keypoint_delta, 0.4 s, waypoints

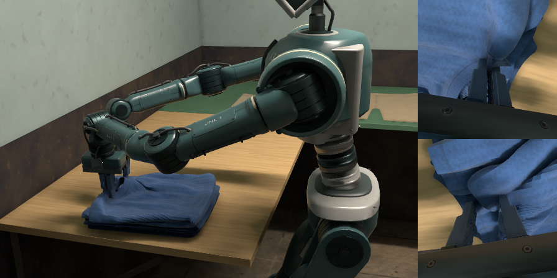R -284 610 1420, -5 98 -18, 97 1 -22, 32. L -297 608 1326, 2 99 10, -98 0 22, 4. Base. Camera 1489, -1 33 94, 100 3 0

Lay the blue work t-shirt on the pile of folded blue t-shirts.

R500500501515500495484500502 L500500500496500501504500499
